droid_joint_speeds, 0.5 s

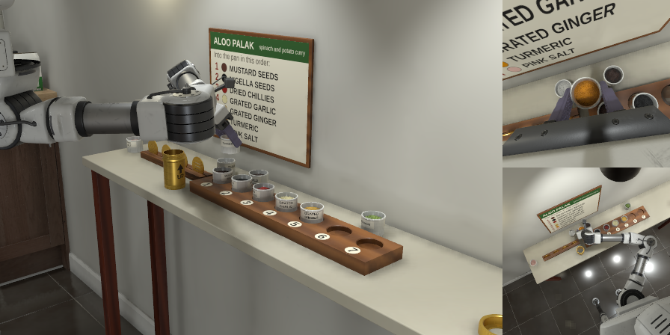R joints 48 92 -86 119 -120 78 70, 791 96 122, 60 4 -80, 6 -100 -1, 49. Torso joints 669. Camera 27 -1226 536, 51 81 -31, 85 -53 0

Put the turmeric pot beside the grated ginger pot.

[0.47, 0.01, 0.00, 0.04, 0.02, -0.01, -0.02, 0.64, -0.001]
